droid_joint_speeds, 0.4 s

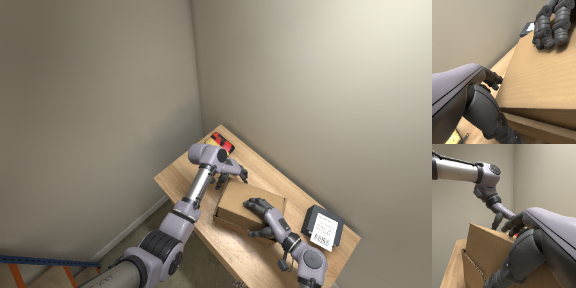R joints -7 -4 102 67 -63 -38, 416 -30 1006, -1 75 -66, 80 40 44, 90, tips 15 -7 124, 25 98 126, 5 99 126, -15 99 122, -38 96 106. L joints 25 -10 67 26 -79 -47, 533 73 953, -21 -12 -97, -60 80 3, 96, tips 15 12 123, 26 -107 124, 5 -106 125, -16 -106 122, -40 -102 103. Torso joints 746. Base. Camera 224 24 1765, 49 18 -85, 35 -94 0

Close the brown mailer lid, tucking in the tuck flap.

[-0.08, 0.03, -0.04, 0.11, 0.06, -0.18, 0.08, 0.001, 0.003, 0.001, 0.000, 0.000, 0.000, 0.000, 0.000, 0.000, -0.001, -0.003, -0.001, -0.001, -0.003, 0.003, 0.00, 0.00, 0.00, 0.00, 0.00, 0.00, 0.00, 0.000, 0.000, 0.000, 0.000, 0.004, 0.003, 0.000, 0.000, 0.000, 0.000, 0.000, 0.000, 0.000, 0.000, 0.000, 0.000, 0.000, 0.000, 0.000]
